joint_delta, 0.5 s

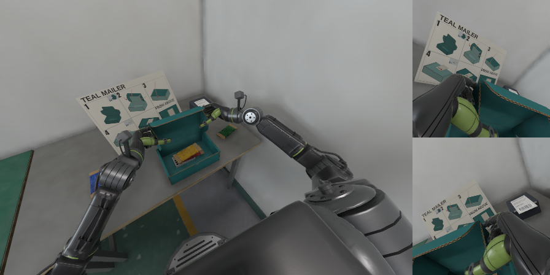R joints 20 52 -18 106 81 -35 52, 536 -205 191, 20 91 -37, 98 -21 0, 61, tips 15 -5 125, 15 98 126, 6 44 74, -10 40 66, -21 39 60. L joints 26 18 -40 119 4 -59 104, 512 -27 187, 37 -84 -38, -91 -41 1, 61, tips 15 5 124, 15 -99 125, 6 -44 74, -10 -40 66, -22 -39 60. Torso joints 368. Base. Camera 94 -35 576, 62 -28 -74, -42 -91 0

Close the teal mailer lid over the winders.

R493499498516479504522499t500500500i501500500m500500500r500500500l500500500 L494488493503482497503499t500500500i501501500m500500500r500500500l500500500 B500500500
